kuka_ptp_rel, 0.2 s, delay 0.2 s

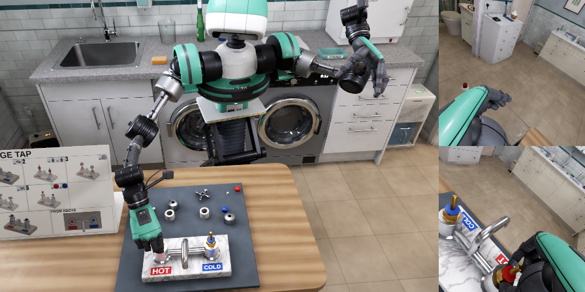R joints 50 43 -15 66 55 -73 -10, 623 -429 109, -1 8 -100, 99 10 0, 14, tips 15 25 124, 15 67 125, 6 43 74, -9 40 66, -21 39 59. L joints 84 41 -26 107 57 -107 102, 525 191 480, 43 -65 -63, -72 -67 19, 96, tips 15 12 123, 21 -106 124, 4 -106 125, -13 -107 122, -28 -104 102. Torso joints 289. Base. Camera 1210 -414 923, -75 22 -63, 28 96 -1

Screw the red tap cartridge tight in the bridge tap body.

R: PTP_REL {A1 -2.52, A2 0.61, A3 -0.11, A4 4.86, A5 -5.97, A6 0.31, A7 12.93}
R: GRIP(10.4)
R: SET_thumb({thumb_x 0.0, thumb_y 5.1, thumb_z 0.1})
R: SET_index({index_x 0.0, index_y -1.3, index_z 0.1})
L: PTP_REL {A1 0.00, A2 0.06, A3 0.08, A4 0.14, A5 0.07, A6 -0.08, A7 0.06}
